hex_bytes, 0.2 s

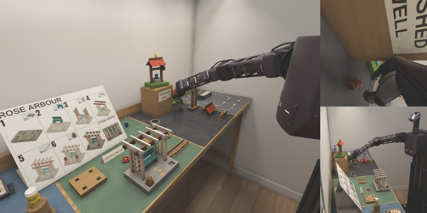R 128 408 1065, 44 82 37, -64 0 77, 15, tips 13 20 104, 13 59 105, 5 37 62, -8 34 55, -18 33 49. Base. Camera 471, -1 38 93, 100 3 0

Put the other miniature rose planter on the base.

88A7FF8C582B805838C7E7FB7DE80C7FB8278068007F28077F47FF8097FE7FF80D800800800
